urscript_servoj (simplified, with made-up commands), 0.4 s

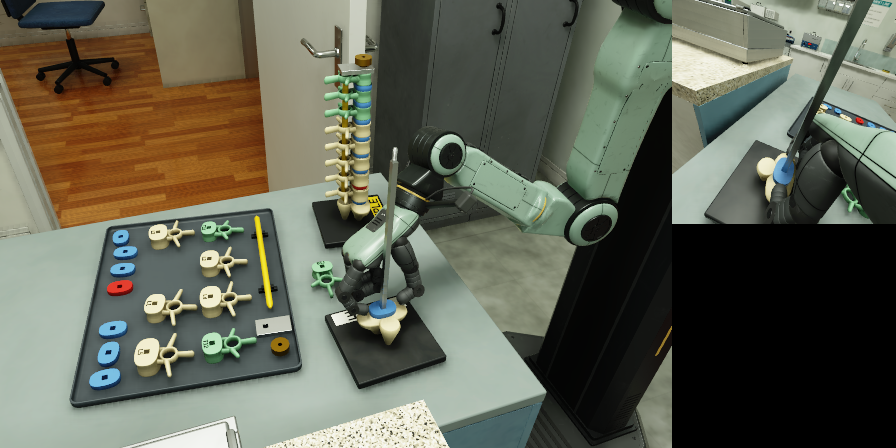R joints 6 -5 130 20 -89 6, 500 70 65, -1 34 -94, 100 3 0, 30, tips 22 22 129, 22 89 130, 8 53 84, -14 49 75. Torso joints 584. Base. Camera 766 610 686, -26 -75 -60, -95 32 0
servoj([0.1000, -0.0893, 2.2737, 0.3562, -1.5464, 0.0999])
rq_move(188)
set_thumb([0.022, 0.022, 0.129])
set_index([0.022, 0.089, 0.130])
set_middle([0.008, 0.053, 0.084])
set_ring([-0.014, 0.049, 0.075])
set_torso([0.584])
set_base([0.000, 0.000, 0.0000])

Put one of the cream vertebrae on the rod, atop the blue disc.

servoj([0.1749, -0.0368, 2.3195, 0.4013, -1.6580, 0.0808])
set_thumb([0.021, 0.022, 0.129])
set_index([0.021, 0.089, 0.130])
set_middle([0.008, 0.052, 0.089])
set_ring([-0.014, 0.049, 0.080])
set_base([0.000, 0.000, -0.0005])
